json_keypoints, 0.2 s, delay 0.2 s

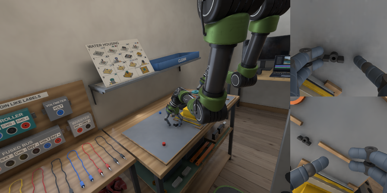R 483 -462 104, 0 1 -100, -77 -64 0, 29, tips 0 -24 129, 12 23 130, -12 22 130. L 479 -1 31, -3 -2 -100, 81 58 -4, 52, tips 0 35 145, 12 -34 147, -12 -34 147. Base. Camera -73 655 586, 74 -58 -35, -65 -74 -16
{"right": {"points": [482.9, -462.5, 224.0, 501.8, -445.9, 104.1, 463.8, -477.6, 103.9], "thumb": [0.0, -23.8, 128.9], "index": [11.5, 23.1, 130.1], "middle": [-11.5, 22.4, 130.0]}, "left": {"points": [482.5, 0.6, 151.0, 507.7, 19.5, 29.8, 449.4, -22.1, 32.4], "thumb": [0.0, 34.8, 145.3], "index": [11.5, -34.2, 147.0], "middle": [-11.5, -33.7, 146.7]}, "base": [0.0, 0.0, 0.000]}

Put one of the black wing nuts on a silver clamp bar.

{"right": {"points": [482.7, -462.4, 224.0, 501.6, -445.7, 104.1, 463.7, -477.5, 103.9], "thumb": [0.0, -24.0, 129.0], "index": [11.5, 23.3, 130.3], "middle": [-11.5, 21.8, 129.6]}, "left": {"points": [482.0, 0.8, 149.2, 501.1, 15.2, 28.3, 455.2, -17.6, 30.3], "thumb": [0.0, 27.1, 145.4], "index": [11.5, -25.2, 147.0], "middle": [-11.5, -25.9, 146.7]}}
